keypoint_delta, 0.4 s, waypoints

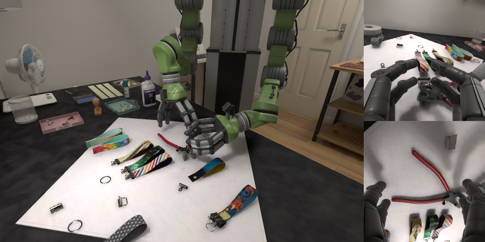R -16 354 664, 12 97 -19, 72 -22 -65, 126, tips 18 -73 146, 18 73 147, -18 73 147, -18 -73 147. L 29 341 535, -93 24 -28, -32 -15 93, 21, tips 18 18 146, 18 -19 146, -18 -20 146, -18 20 146. Base. Camera 414, 0 46 89, 100 0 0

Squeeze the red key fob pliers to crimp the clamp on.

R503497497454488461523522574t500500500i500500500m500501500r500500500 L500500500i500501500m500501499r500499499 B500500500
